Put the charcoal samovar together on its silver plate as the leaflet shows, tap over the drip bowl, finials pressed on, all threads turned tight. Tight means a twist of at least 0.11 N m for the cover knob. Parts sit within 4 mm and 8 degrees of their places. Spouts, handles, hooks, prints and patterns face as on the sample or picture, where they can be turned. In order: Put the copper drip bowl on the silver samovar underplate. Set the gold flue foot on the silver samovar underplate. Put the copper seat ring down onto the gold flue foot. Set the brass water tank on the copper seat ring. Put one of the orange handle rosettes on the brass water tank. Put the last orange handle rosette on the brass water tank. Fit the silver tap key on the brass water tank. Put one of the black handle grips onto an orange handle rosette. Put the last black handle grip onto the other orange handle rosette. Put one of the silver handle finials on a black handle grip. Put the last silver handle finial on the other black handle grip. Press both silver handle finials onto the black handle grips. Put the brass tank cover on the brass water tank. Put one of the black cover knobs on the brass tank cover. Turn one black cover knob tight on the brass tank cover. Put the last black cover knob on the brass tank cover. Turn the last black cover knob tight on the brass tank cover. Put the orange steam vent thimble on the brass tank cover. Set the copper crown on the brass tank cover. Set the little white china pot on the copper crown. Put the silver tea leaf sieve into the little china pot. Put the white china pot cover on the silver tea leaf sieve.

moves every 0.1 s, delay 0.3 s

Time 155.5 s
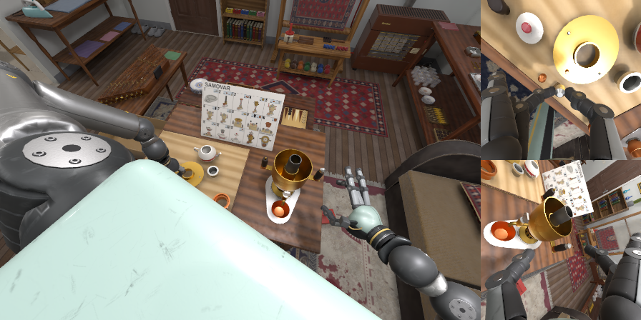C558 R573642309470548582522419555080t500447645i523602630m500545646r477602629e595620173 L431689347500600500587500549012t500514644i523411640m500485646r477418643e388559328 E535558

R502502518496473466500t500504500m500495500 L559478505500489500500e531505527
R502502518495470467500t500504500m500495500 L559478505500488500500e537503529
R502502517495469469500t500504500m500495500 L558478506500488500500e540505527
R501502517495468471500t500504500m500495500e520472560 L558479506499489500500e544505526
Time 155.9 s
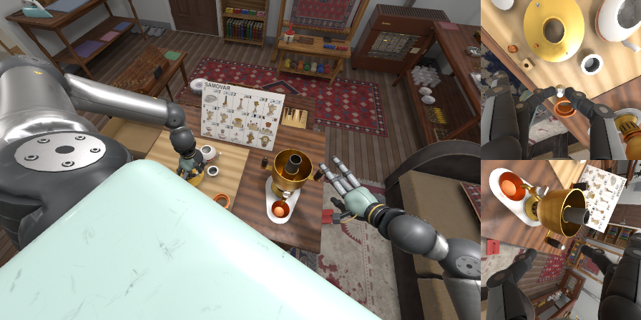C558 R574643315475567570457427554071t500451645i523602630m500540646r477602629e608617192 L458679349500600500578500563012t500514644i523413641m500485646r477422645e397564336 E535558

R499501518494466472500t500505500m500495500e525457561 L559478506499489500500
R500501518493465474500t500505500m500495500e525445559 L558478505500488500500
R501501518493464477500t500505500m500495500e518440557 L558478504500488500500e557483522
R501501517492463479500t500505500m500495500e510439555 L557478504500489500500e560472520
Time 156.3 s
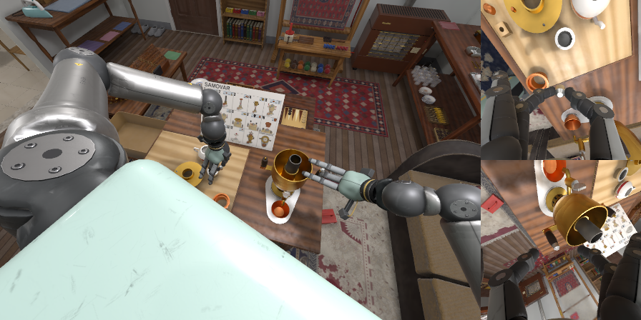C558 R575644322480582554410463523061t500456645i523602630m500534646r477602629e617609216 L484669351500600500566500575012t500514644i523413641m500485646r477422645e414567349 E535558

R500501517491462480500t500505500m500495500e501437555 L555477505500489500500e559470514
R500501517491460482500t500505500m500495500e492436553 L547481504500491500500e551472508
R500501517490460485500t500505500m500495500e483439549 L537485504500493500500e538478504
R499501517490460487500t500505500m500495500e474440549 L526489502500495499500e526487502
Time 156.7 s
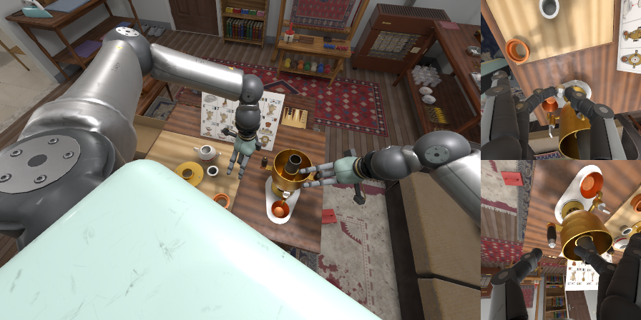C558 R576645329487593534404497471050t500461645i523602630m500528647r477602629e624585241 L510658353500600500552500585012t500514644i523413641m500485646r477422645e439561358 E535558

R499501516490461489500t500505500m500495500e468448545 L515494501500497499500e515493501
R500501513490466491500t500505500m500495500e467462537 L505498501
R499501510492473494500t500505500m500495500e469474527
R499502507495482497500t500505500m500495500e476478518 L499501499
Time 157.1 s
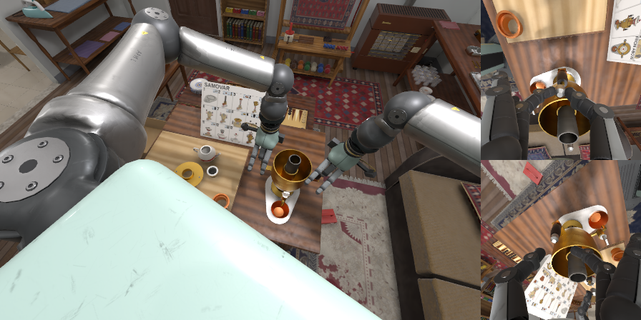C558 R577646336494599513439507421039t500466645i523602630m500523647r477602629e616560263 L525652354500600500543500590012t500514644i523413641m500485646r477422645e456554360 E535558

R500502504497489498500t500505500m500495500e486488510 L500501499500499500500
R500501502498495499500t500505500m500495500e493494505 L500501499
Rt500505500m500495500 L499501500500500500500
R498501499500500500500t500505500m500495500
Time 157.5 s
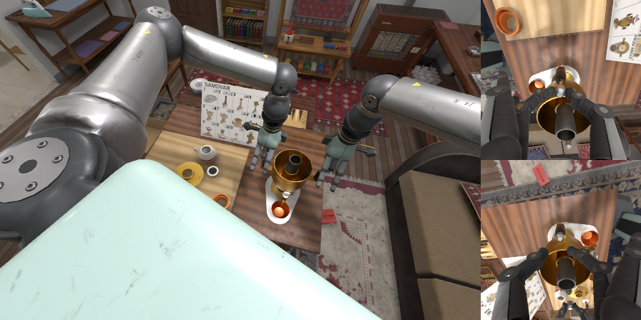C558 R578647340500600501471501404028t500471645i523602630m500517647r477602629e603548275 L526652354500600500543500590012t500514644i523413641m500485646r477422645e459553359 E535558

R498501499t500505500m500495500
Rt500505500m500495500
Rt500505500m500495500
Rt500505500m500495500
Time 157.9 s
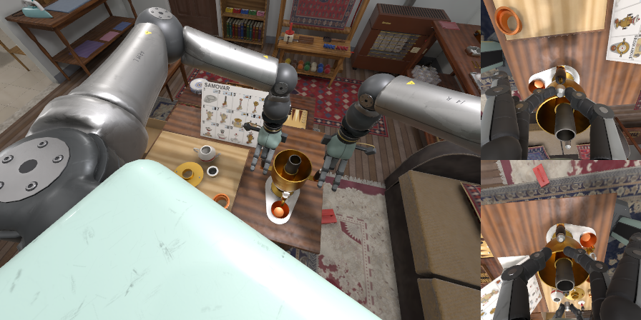C558 R578647340500600500474500403017t500477645i523602630m500511647r477602629e601548277 L526652354500600500542500591012t500514644i523413641m500485646r477422645e458554360 E535558

Rt500505500
Rt500505500
Rt500505500
Rt500505500
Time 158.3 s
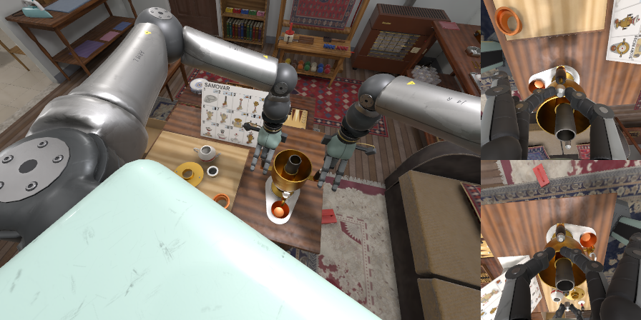C558 R578647341500600500474500403006t500482645i523602630m500506647r477602629e601548277 L526652354500600500542500591012t500514644i523413641m500485646r477422645e458554360 E535558

Rt500505500
Rt500505500
Rt500505500
Rt500503500
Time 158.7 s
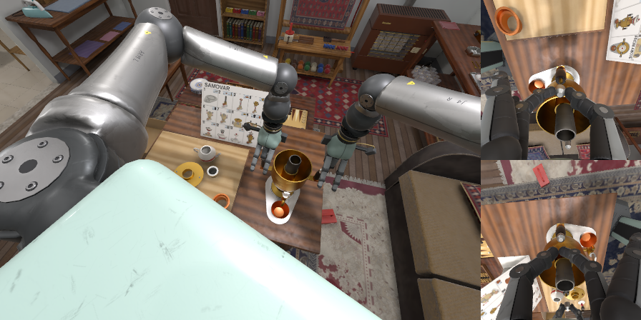C558 R578647341500600500474500403000t500488645i523602630m500504647r477602629e601548277 L526652354500600500542500591012t500514644i523413641m500485646r477422645e458554360 E535558

Rt500503498i500499501m500494497r500497502
Rt500503498i500497503r500494505 L498500499
Ri500496504r500494505
Ri500496504r500495504 L498500499
Rr500494504
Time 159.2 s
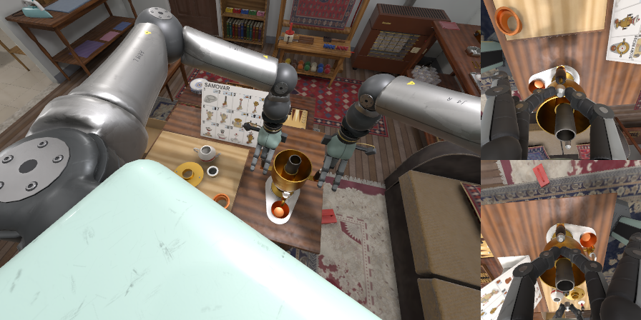C558 R578647340500600500474500403000t500491645i523602630m500505647r477600631e601548277 L526652354500600500542500591012t500514644i523413641m500485646r477422645e458554360 E535558

Ri500498502
Rr500497503
L498503500
Rm500495498r500498501 L498508501
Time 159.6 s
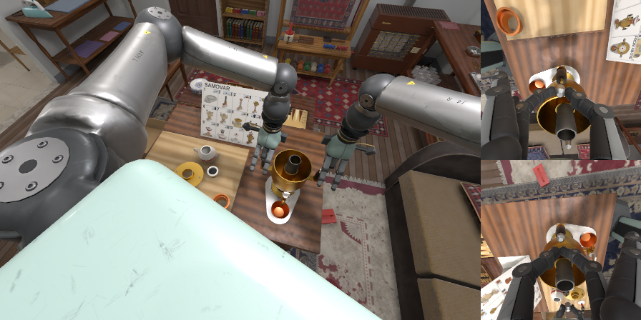C558 R578647340500600500474500403000t500491645i523597634m500505647r477594636e601548277 L526652354500600500542500591012t500514644i523413641m500485646r477422645e458554360 E535558

Rr500502498 L498512501
Rr500503498 L498514501
Rt500502499r500499500 L498513501
Rr500498501 L499510500
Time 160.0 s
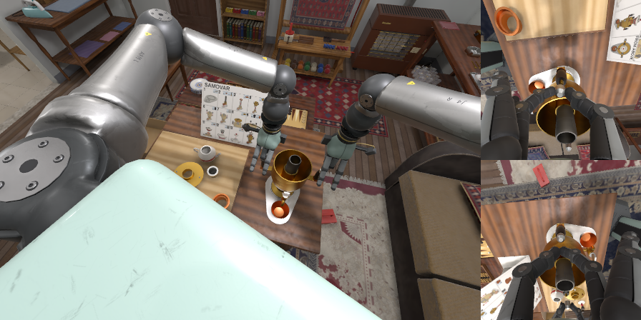C558 R578647341500600500474500403000t500491645i523595636m500505647r477591638e601548277 L526654354500600500542500591012t500514644i523413641m500485646r477422645e458554360 E535558

Rr500499500 L500506500
Rr500499500
Rm500496498
Rr500499501 L499501500
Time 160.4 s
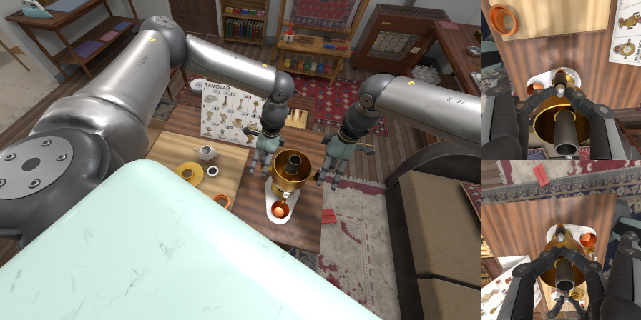C558 R578647340500600500474500403000t500490645i523595636m500504647r477591638e601548277 L526659354500600500542500591012t500514644i523413641m500485646r477422645e459557359 E535558

hold
R499502500 Lt500492497m500513495
R499506500 L499502500t500499500i500499500m500501500
R498509500 Lt500501500m500499500
R499510500
R499508500 Lt500501500
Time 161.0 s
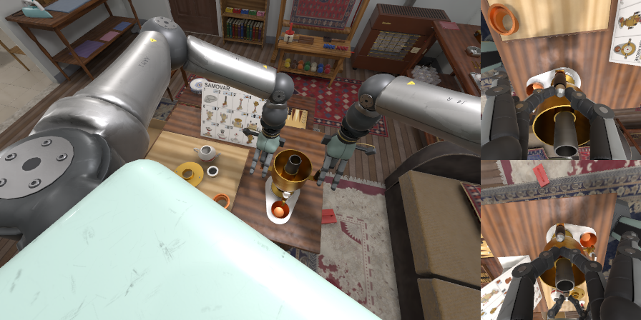C558 R578647341500600500474500403000t500490645i523595636m500504646r477591638e601548277 L526659355500600500542500591012t500514644i523413641m500485646r477422645e459558359 E535558

Lt500501500i500501501m500499500
L499499499t500505500i500500501m500496500
L498495499t500508500i500493495m500494500r500489494
L498490500r500486492
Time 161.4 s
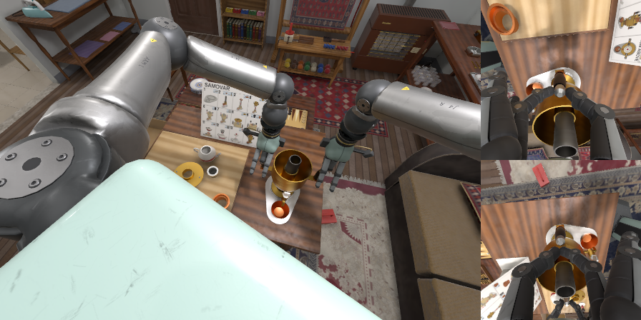C558 R578651341500600500474500403000t500490645i523595636m500504646r477591638e601550277 L526659355500600500542500591016t500516644i523412641m500483646r477422645e459558359 E535558

L499485500i500488491m500498500r500482490
Rt500502498 L499484500r500486491
L498490499i500493495r500490492
L498495499i500496496
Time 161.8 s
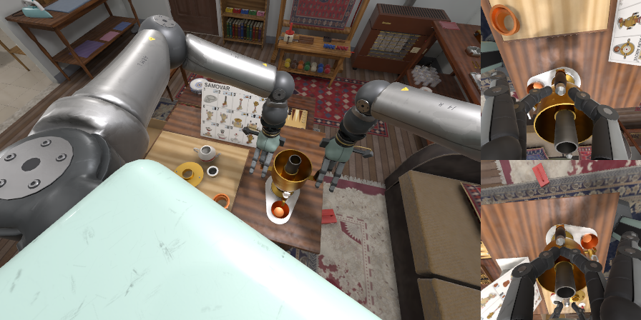C558 R578651341500600500474500403000t500490645i523595636m500504646r477591638e601550277 L526657354500600500542500591027t500522645i523410639m500478646r477414641e459556359 E535558

Rt500502499m500497498 Li500496496
L499500500r500498498
Lr500495496
Rm500497499
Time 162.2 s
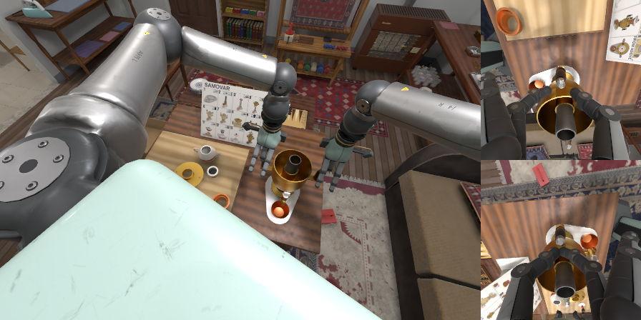C558 R578651341500600500474500403000t500490644i523595636m500504646r477591638e601550277 L526652354500600500542500591029t500524645i523401632m500477646r477402633e458554360 E535558

Lt500498500m500502500
Lt500496500m500504500r500497497
hold
Lt500496500m500504500
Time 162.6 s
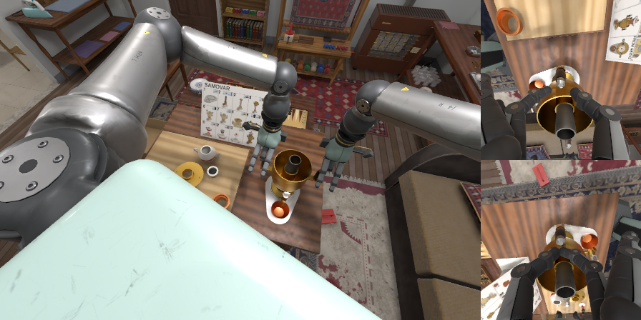C558 R578651341500600500474500403000t500490644i523595636m500504646r477591638e601550277 L526651354500600500542500591029t500524645i523398629m500477646r477401632e458554360 E535558

Lt500496500m500504500
Lt500496500m500504500
Lt500496500m500504500
Lt500496500m500504500
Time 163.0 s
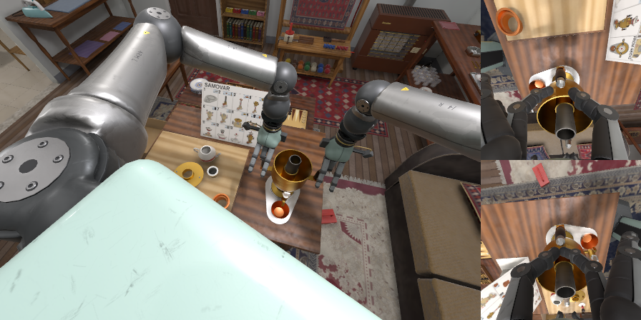C558 R578651341500600500474500403000t500490644i523595636m500504646r477591638e601550277 L526651354500600500542500591022t500521645i523397629m500481646r477400632e458554360 E535558

Lt500496500m500504500
Lt500496500m500504500
Lt500496500m500504500
Lt500496500m500504500
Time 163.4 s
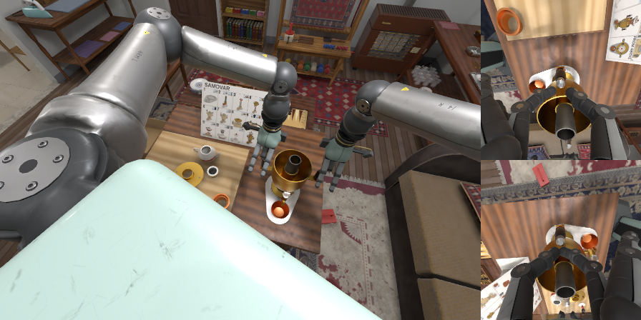C558 R578651341500600500474500403000t500490644i523595636m500504646r477591638e601550277 L526651354500600500542500591013t500516644i523397629m500486646r477401632e458554360 E535558

Lt500496500m500504500
Lt500496500m500504500
Lt500496500m500504500
Lt500496500m500504500
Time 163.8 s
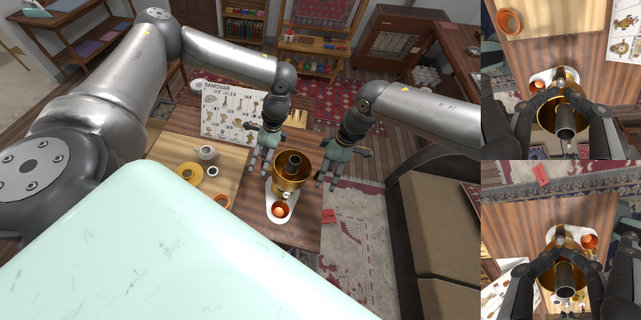C558 R578651341500600500474500403000t500490644i523595636m500504646r477591638e601550277 L526651354500600500542500591004t500512644i523397629m500490646r477401632e458554360 E535558

Rm500496498 Lt500494497i500502502m500511495r500498498
Lt500487494i500506505m500520489r500502502
Lt500493497i500506505m500511495r500509507
Rm500496499 Lt500498499i500506505m500504498r500507505
Li500506505r500503502
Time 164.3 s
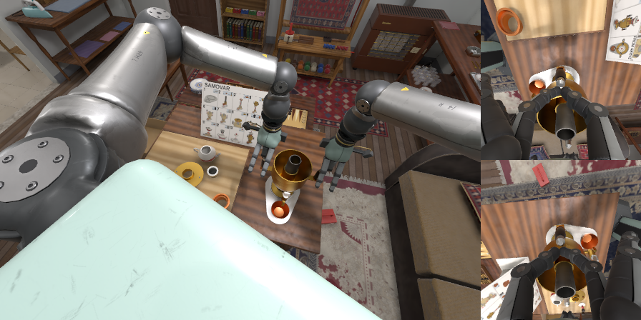C558 R578651341500600500474500403000t500490644i523595636m500504646r477591638e601550277 L526651354500600500542500591000t500508645i523398629m500494647r477401632e458554360 E535558

R499503500 L498503500t500499499i500507505m500504498r500498499
R501508499 L499508500r500500499
R501511499 L499510500i500502501r500499499
R500510499 L499509500i500501500r500498498
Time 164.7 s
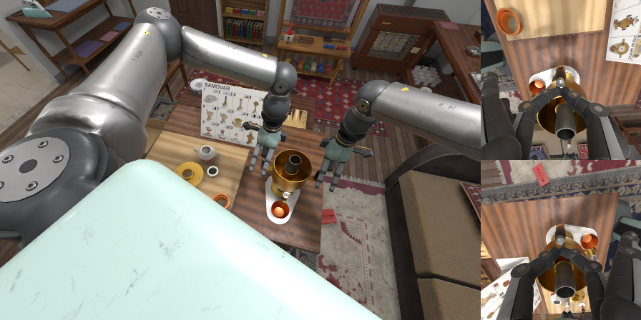C558 R578651341500600500474500403000t500490644i523595636m500504646r477591638e601550277 L526651354500600500542500591000t500508644i523405635m500494646r477409638e458554360 E535558

R499507499 L499507500
R498506499 L498507499
R498508499m500497499 L498508499i500499500m500503499
R499510500 L499510500
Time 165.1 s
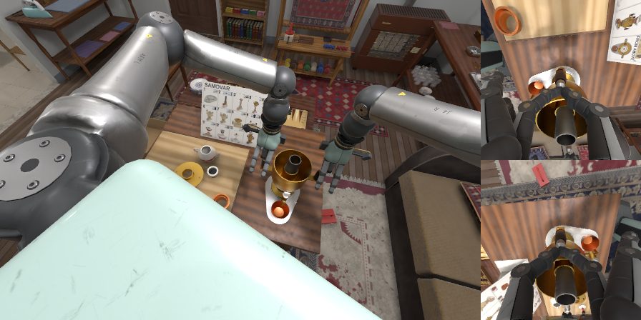C558 R579654340500600500474500403000t500490644i523595636m500504646r477591638e600553277 L526655354500600500542500591000t500509644i523410638m500494646r477410639e458556359 E535558

R499512500m500499500 L499511500t500493497i500499500m500508497r500494496
R499513500t500502499 L499513500t500480489m500526485
R499514500t500514494m500484492r500501499 L499515500t500469480i500503501m500539470r500497498
R499516500t500526485i500500499m500469478r500499501 L499516501t500468478i500504503m500541467r500501500
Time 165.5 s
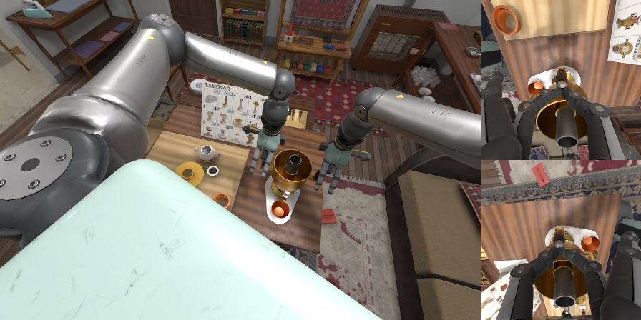C558 R580655341500600500474500403000t500489644i523595636m500502645r477591638e601554278 L527656355500600500542500591000t500510645i523409638m500496644r477410639e459557360 E535558

R499516501t500534478i500498501m500460466r500495503 L499517500t500471482i500506503m500537473r500503502
R499516501t500531481i500497502m500461470r500493504 Lt500475486i500506503m500533479
Rt500528484m500465476 Lt500504501i500485489m500496504r500489491
Rt500498501i500512491m500505504r500514490 Lm500498504
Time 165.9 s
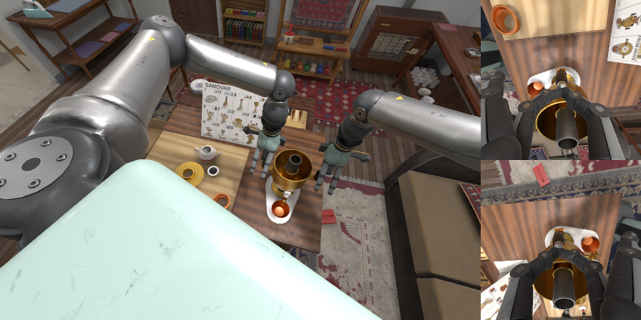C558 R580656341500600501474501403000t500489644i523594636m500501642r477591638e602554279 L527657355501600501542499591000t500508643i523411639m500497643r477407637e460557361 E535558

Rt500501500m500501502r500515490
R499514500t500503499i500510492m500500501r500511493 L499514501t500502501m500496505
R499511501t500504499r500502499 L500512502t500502501m500496505
R499508501i500502499m500500502 L500509503t500502501
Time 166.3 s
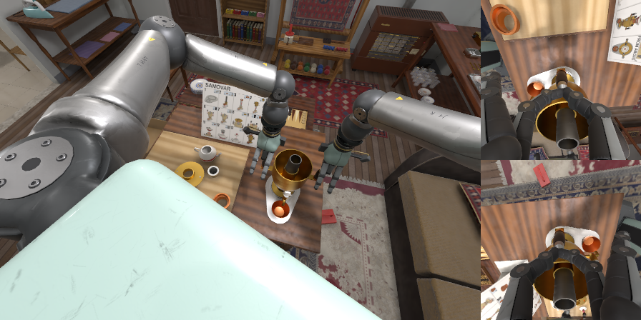C558 R580656341501600502474502404000t500489644i523590639m500501642r477588640e602554279 L527657355501600501542498591000t500511644i523403634m500498642r477401632e460557361 E535558

R499505501r500500499 L500506502
R499501501 L500502502
R499497501i500499500r500501499 L499498502t500494498m500501500r500501501
R499493500i500498502 L499494501t500492497i500502502m500504498r500504503
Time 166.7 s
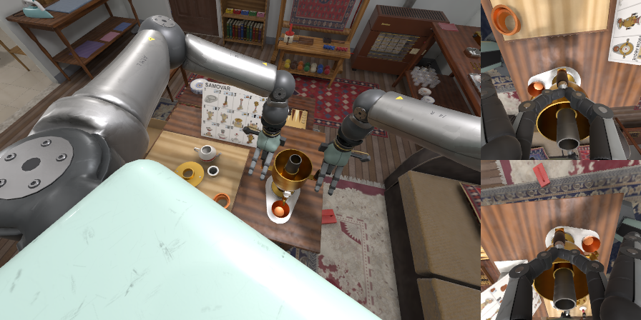C558 R580656341500600501474501403000t500488644i523598633m500501641r477599633e601554279 L526656355500600501542499591000t500514644i523398629m500499642r477398629e460557361 E535558

R498489500t500505498i500498502m500496499 L499491500t500492497i500503503m500506497r500505504
R497491499t500505498i500498502m500495498r500503498 L498491499t500493498m500507497r500505504
R498496498t500499501i500505496m500504503r500506494 Lt500493497i500503502m500508496r500504503
Rt500502501m500501503 Lt500492497i500502502m500510495r500504503
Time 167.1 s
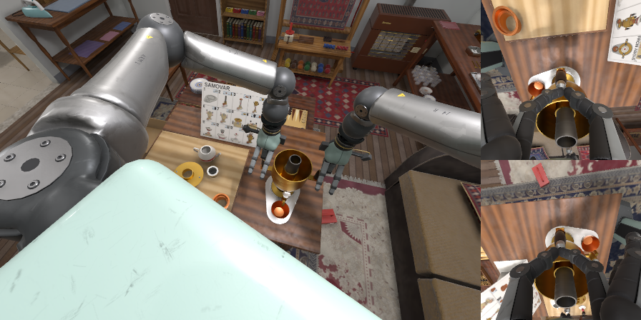C558 R579654340500600500474500403000t500489644i523598633m500503644r477596635e601552277 L526654354500600500542500591000t500512644i523398630m500498644r477399630e458556359 E535558

Rt500503501 Lt500501501i500496497m500496502r500494495
Rt500505500m500499500 Lt500498501m500498502
Rm500497498 Lm500498502r500494495
R498501500t500513494i500497502m500479489r500499501 Lt500495500m500501501
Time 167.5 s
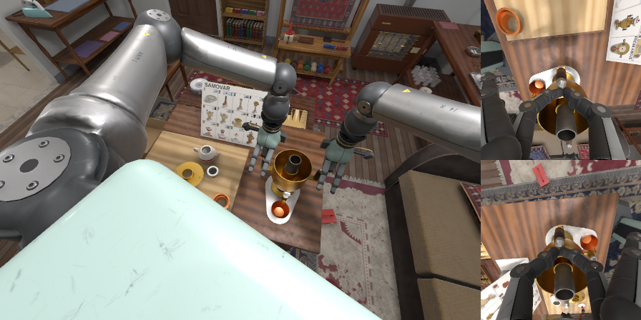C558 R579652340500600500474500403000t500488645i523601631m500505646r477600631e602551277 L526652354500600500542500591000t500511644i523402633m500498644r477404634e458555360 E535558

Rt500506497i500494505m500488495r500493505 Lt500498499m500502499
Rt500502498i500494505m500494498 Lt500485492i500501500m500523487r500503503
Ri500494505m500495498r500496504 Lt500482491i500504504m500527484r500506505
R499498500t500499499i500497502m500500499r500500501 L499499500t500491495i500502502m500516491r500505504
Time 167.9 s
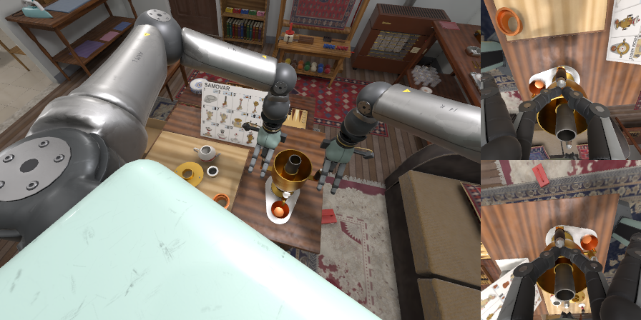C558 R579652340500600500474500403000t500491645i523602630m500504646r477602629e601551277 L526652354500600500542500591000t500510645i523399631m500494647r477398629e458555360 E535558

R499496500t500490500i500502498m500511500r500503498 L499496500t500516501i500498498m500487501r500501500e501490501
R499495495500502500500t500482500i500507494m500522500r500505496 L494498500500499500500t500535502i500495496m500459502r500496497e498485500
R499495488500505500500t500481500i500508494m500522500r500505496 L488505500500497500500t500540501m500453502r500495496e493489501
R500492476500510500500t500487500 L478512501500493500500t500532499m500465500
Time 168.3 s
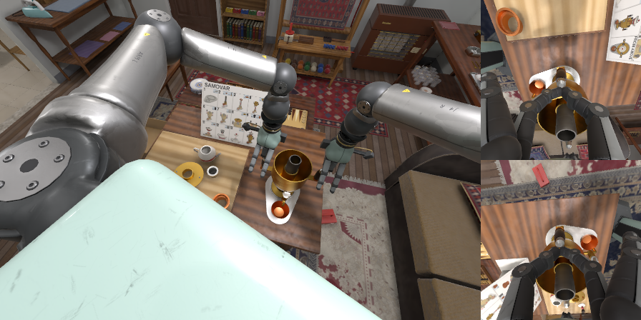C558 R579651340500600500474500403000t500490645i523595636m500504647r477597634e601551277 L526652354500600500542500591000t500508644i523403634m500497646r477402633e458555360 E535558

R501488464500515499500m500507500e529486475 L465518503500490500500i500496497
R502485453500519499500e530479470 L455524503500487499500
R502482446499522500500t500499500e532476464 L448527505500485499500
R502482444499523500500e528474462 L446528505500484500500t500501500i500499499m500500499e452512490
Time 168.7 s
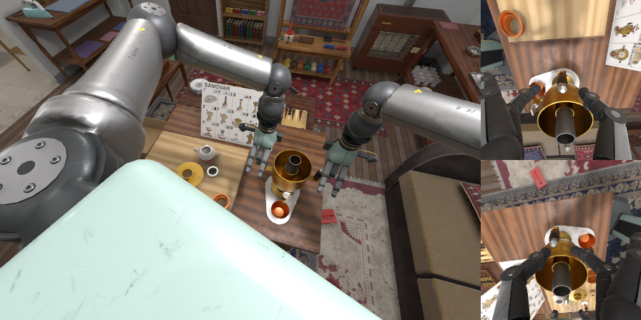C558 R579648334500600500466500406035t500473645i523602629m500526646r477602630e607549273 L521653355500600500537500593070t500543646i523400631m500455648r477398630e454552360 E535558

R503483444499523500500e525477461 L446528505500484500500
R503485450499520500500 L446529506500484500500
R502488459499517500500e516485469 L448528505500484499500
R501492471499512500500e509483478 L448528505500484499500
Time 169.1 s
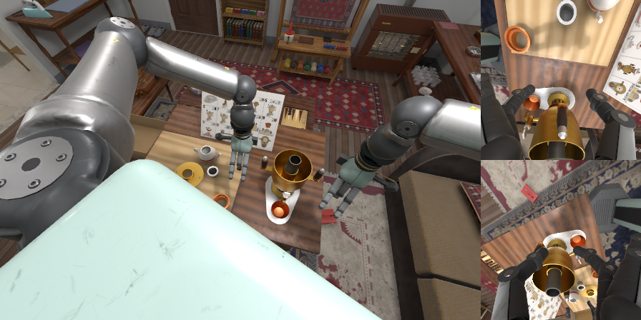C558 R581641313500600501438501421040t500470645i523603629m500528647r477602629e620540258 L500664357500600500516500599083t500551645i523397629m500450647r477398629e435558357 E535558

R500495482499508500500e504485486 L446529506500484500500
R499498490e502489492 L445530506500484500500
L447529505500485499500
L448527506500485499500
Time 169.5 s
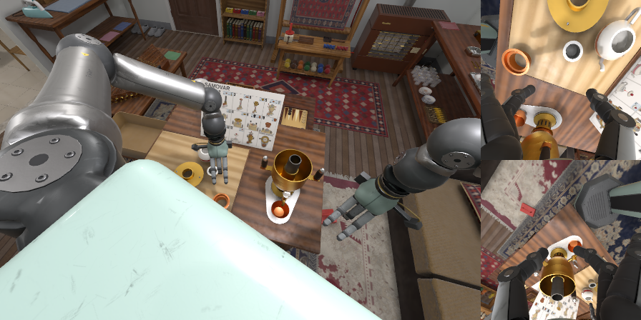C558 R582635294500600501420501440040t500470645i523603629m500528647r477602629e627535245 L477675359500600500492500600083t500551645i523397629m500451646r477398629e416562350 E535558

L448527506500485500500
R499501500 L455524505500487500500
L462521504500488500500
L474515503500492500500
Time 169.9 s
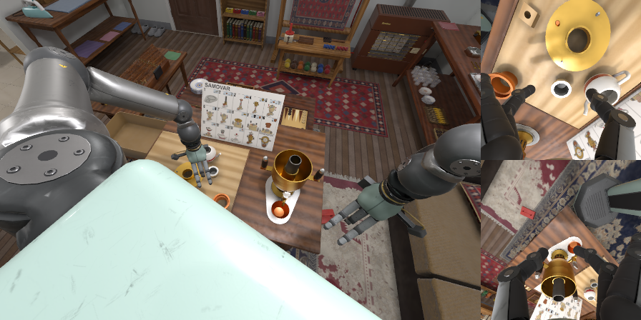C558 R583634292500600500418501442040t500470645i523603629m500528647r477602629e628533244 L453688362500600500468500595083t500551645i523397629m500451646r477398629e404564342 E535558

L482510502500495500500
L491505501
L496503500500499500500
hold
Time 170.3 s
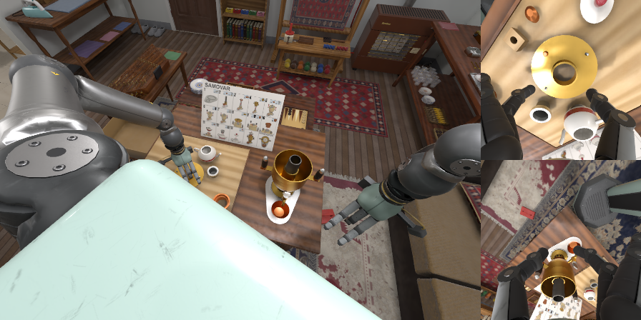C558 R583634292500600500418500442040t500470645i523603629m500528647r477602629e628533244 L437697363500600500452500588083t500551645i523397629m500451646r477398629e400565339 E535558

hold
hold
hold
hold
hold
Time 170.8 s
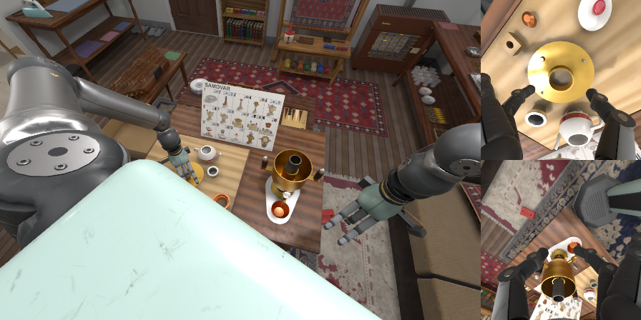C558 R583634292500600500418500442040t500470645i523603629m500528647r477602629e628533244 L434698363500600500450500587083t500551645i523397629m500451646r477398629e399565338 E535558

hold
hold
hold
L499502501
L500503501
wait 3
L499508500t500497500m500503500
L499515500t500494500m500507500
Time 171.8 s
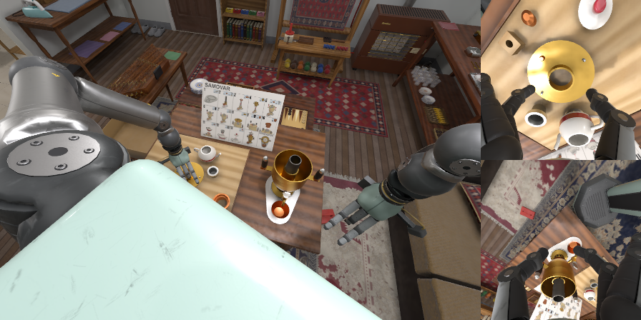C558 R583634292500600500418500442040t500470645i523603629m500528647r477602629e628533244 L435698364500600500450500587083t500551645i523397629m500451646r477398629e400566338 E535558

L500523499t500491500m500510500
L501528499t500490500m500511500
L500524499t500492500m500511500
L499516500t500494500m500512500
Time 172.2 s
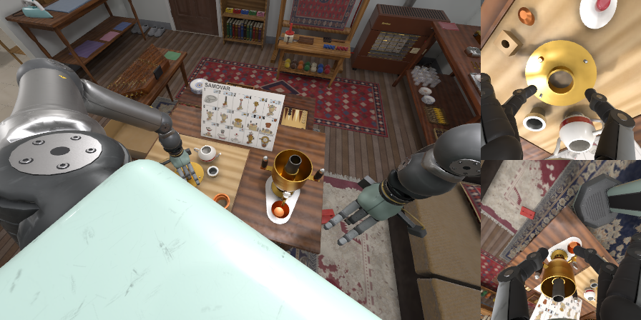C558 R583634292500600500418500442040t500470645i523603629m500528647r477602629e628533244 L435702364500600500450500587075t500548645i523397629m500455646r477398629e401567339 E535558

L499509500t500493500m500505500
Lt500491500m500500501
Lt500497500i500501501m500505500
Lt500492499i500505504m500516497r500504504
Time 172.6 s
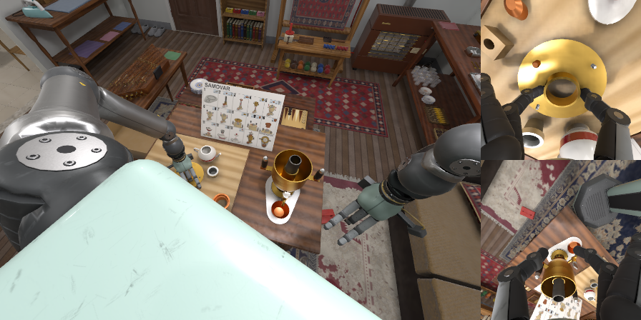C558 R583634292500600500418500442040t500470645i523603629m500528647r477602629e628533244 L435710363500600500450500587055t500539645i523397629m500467646r477398629e406573342 E535558

L499502500t500487497i500506505m500526493r500506505
Lt500485497i500506505m500527492r500506505
Lt500483496i500506505m500528491r500506505
Li500506505r500506505
